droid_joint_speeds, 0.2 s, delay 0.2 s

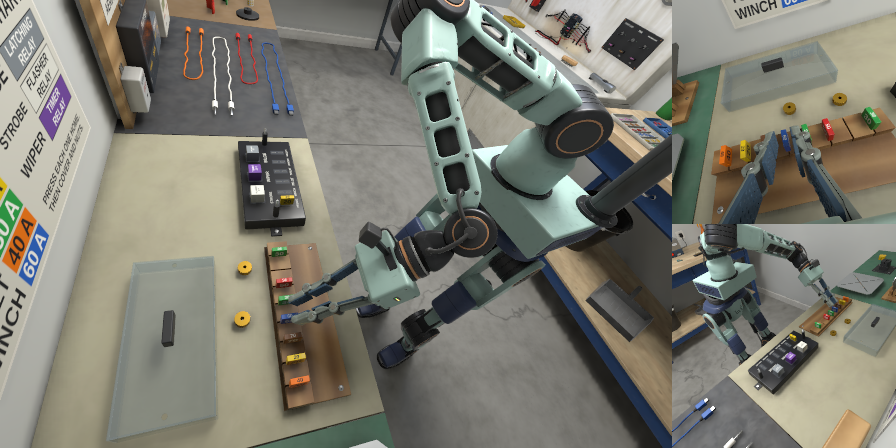R joints 33 70 69 125 -134 77 -64, 588 112 951, 73 -13 -67, -17 -99 0, 22. Torso joints 416. Base. Camera 722 289 1445, -40 -50 -77, -90 38 21

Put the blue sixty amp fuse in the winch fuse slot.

[-0.02, 0.14, -0.07, -0.11, -0.12, -0.02, -0.04, 0.84, 0.004, 0.000, 0.000, 0.00]
